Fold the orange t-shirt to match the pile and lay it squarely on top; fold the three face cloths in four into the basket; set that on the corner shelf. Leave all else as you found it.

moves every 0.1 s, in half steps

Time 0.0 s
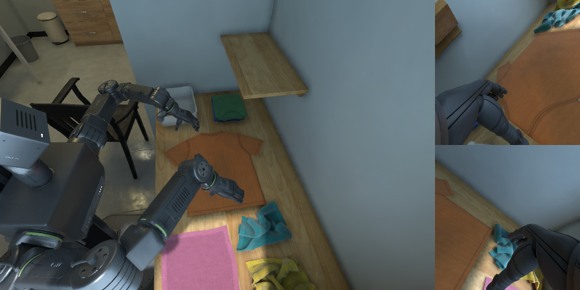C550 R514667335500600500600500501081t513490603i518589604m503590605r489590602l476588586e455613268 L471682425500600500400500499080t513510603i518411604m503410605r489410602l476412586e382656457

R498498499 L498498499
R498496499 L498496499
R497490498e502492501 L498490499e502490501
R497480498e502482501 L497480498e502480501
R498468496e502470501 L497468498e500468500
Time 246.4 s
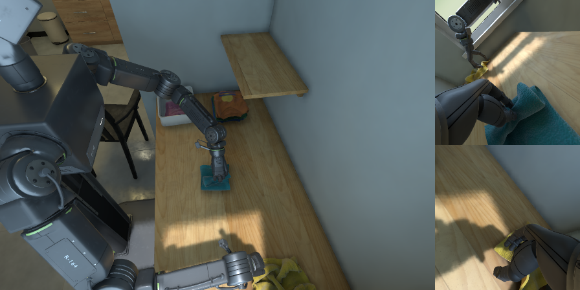C550 R531698285481598492590520540041t513513605i517566605m503566605r489566602l477568592e446645265 L506700370500600500483500599002t513470605i518455606m501456605r489461603l477460592e453631440

L497518518
L498516513
L497510510
L498506506
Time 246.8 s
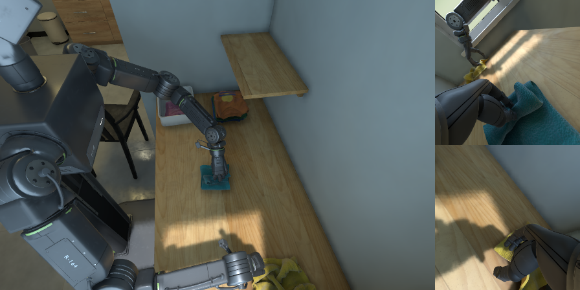C550 R531698285481598492590520540041t513513605i517566605m503566605r489566602l477568592e446645265 L506702372500600500483500599002t513470605i518455606m501456605r489461603l477460592e451632440

hold
hold
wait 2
L496500502500494500500
L496502502500488500500
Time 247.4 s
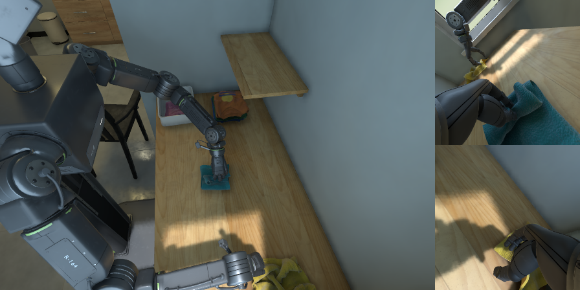C550 R531698285481598492590520540041t513513605i517566605m503566605r489566602l477568592e446645265 L506702372500600500481500598002t513470605i518455606m501456605r489461603l477460592e451632440

L495504504500482500500
L493506503500478500500
L492506504500478500500
L493504503498482499500
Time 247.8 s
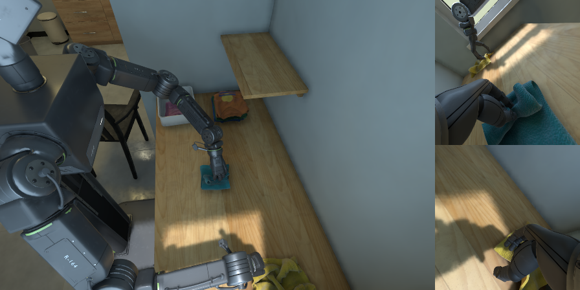C550 R531698285481598492590520540041t513513605i517566605m503566605r489566602l477568592e446645265 L505703373500600500470500595002t513470605i518455606m501456605r489460603l477460592e450632442

hold
L496502502500494500500
hold
L497502500
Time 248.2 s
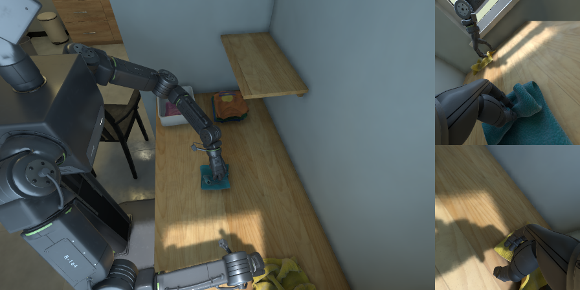C550 R531698285481598492590520540041t513513605i517566605m503566605r489566602l477568592e446645265 L505703373500600500466500594002t513470605i518455606m501456605r489460603l477460592e449633443

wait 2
Lt505463480i497523489
Lt503474488i498513494m503504497r500495501l498495501
L497502500t500498498i499494499m502490500r498483501l498482502
Lt500514499i500481499m501482500r500476500l499476500
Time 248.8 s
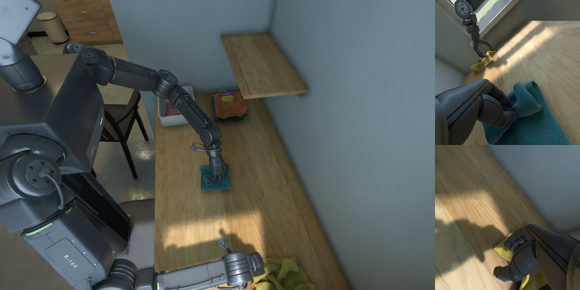C550 R531698285481598492590520540041t513513605i517566605m503566605r489566602l477568592e446645265 L505703373500600500466500594005t513470605i516453606m502452605r488455603l475454593e449633443

Lt499518500i501482500m501486500r501482499l502478499
R497498500 Lt500519500i501482499m501484500r503489498l502488498
Lt500508500i501487498m502488499r503489498l502495499
Lt500501500i501491498m501490500r502490498
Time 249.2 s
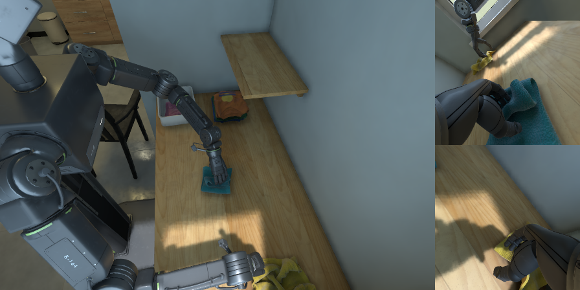C550 R531698285481598492590520540041t513513605i517566605m503566605r489566602l477568592e446645265 L505704373500600500466500594045t513489604i518431604m504432604r491432601l477433592e449633443

Lr500497500
Li500499500r499503501
Li500501501m500499501
L497502500i500503501m500500501r499503501
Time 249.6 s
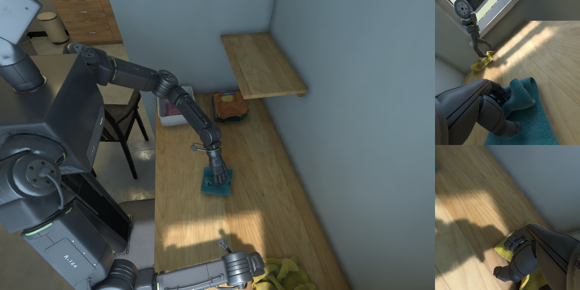C550 R531698285481598492590520539041t513513605i517566605m503566605r489566602l477568592e446645265 L505704373500600500466500594045t513487605i518429604m504430605r490433602l477432592e449633443

L498502499i500504501m499501501
Li499504501m499501501
L498502499i499504500m499501500
L497504500i499504500m500501500
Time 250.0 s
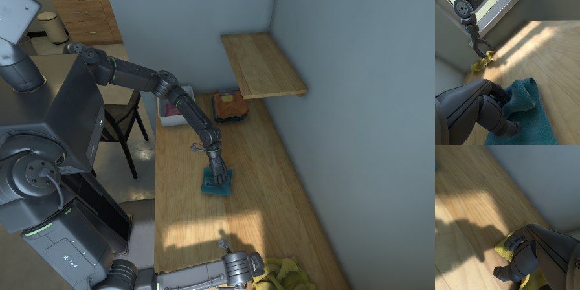C550 R531698285481598492590520539041t513513605i517566605m503566605r489566602l477568592e446645265 L505704372500600500466500594043t513487605i518432605m503432605r490434602l477432592e449633443

Li500504500m500502500
L498504503500502500500
L498504506500504500500i500503500
L497502515500506500500i500503500m500501500
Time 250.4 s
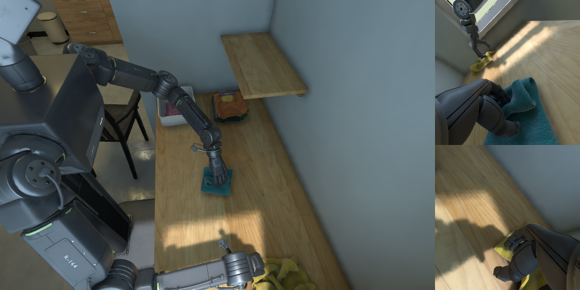C550 R531698285481598492590520540041t513513605i517566605m503566605r489566602l477568592e446645265 L505705372500600499467501595041t513487605i517434605m503433605r490434602l477432592e449633443

L495502524500508500500
L493502534502510501500m500502500
L492504539502510501500r500499499
L493502541502510501500
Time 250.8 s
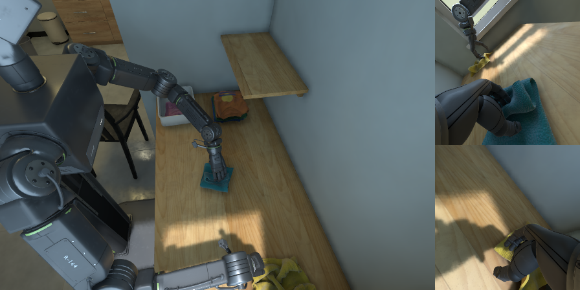C550 R531698285481598492590520540041t513513605i517566605m503566605r489566602l477568592e446645265 L504705378500600499473501596040t513487605i517435605m503434605r490434602l477432592e448633445

L491502543500508500500m500501501e492492519
L492502546500508500500
L491502547500506500500r500500501
L491502550502506501500i501501500
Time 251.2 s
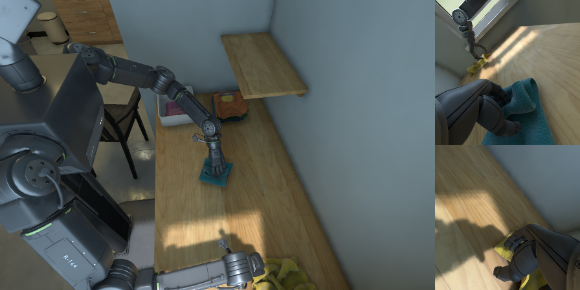C550 R531698285481598492590520540041t513513605i517566605m503566605r489566602l477568592e446645265 L503705385500600499477501597040t513487605i517435605m503434606r490434602l477432592e446632449

L490502552502506501500
L491502550502508501500
L491500547m499501500r499500500
L491500543500506500500
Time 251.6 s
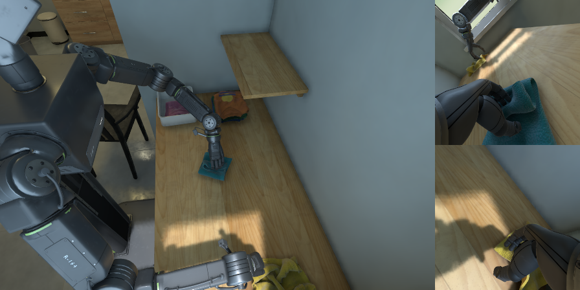C550 R531698285481598492590520540041t513513605i517566605m503566605r489566602l477568592e446645265 L502704393500600499481501598040t513487605i518435605m503434606r489434602l477432592e443631452

L492496536500506500500
L493488530i499500500
L495478524
L496468519
